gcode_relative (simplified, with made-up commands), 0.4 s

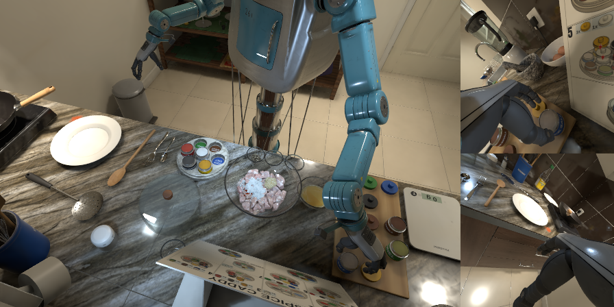R 382 -405 103, 0 0 -100, 100 0 0, 96, tips 15 -12 123, 21 106 124, 4 106 125. L 337 668 82, 0 0 -100, 27 -96 0, 59, tips 15 -10 125, 24 -84 125, 6 -84 125. Base. Camera 728 645 796, -38 -50 -78, -79 61 -1

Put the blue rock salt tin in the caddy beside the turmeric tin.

T2 G91 G1 X0.2 Y-1.0 Z-26.9 A0.0 B0.0 C0.0 S59.7
